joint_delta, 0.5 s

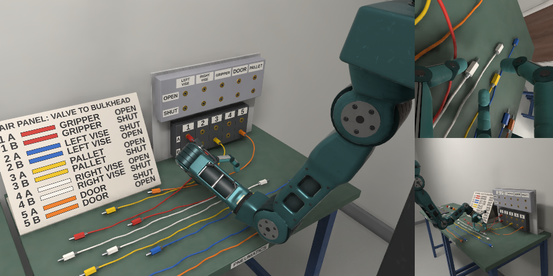R joints -22 16 93 -39 -84 150, 498 -29 51, 0 -83 -56, -87 -28 41, 53, tips 0 -35 152, 30 17 152, -30 18 152. Torso joints 705. Base. Camera -265 531 739, 74 -45 -50, -50 -86 5

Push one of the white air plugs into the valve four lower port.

R521488473505543509483t500510500i493496500m507496500
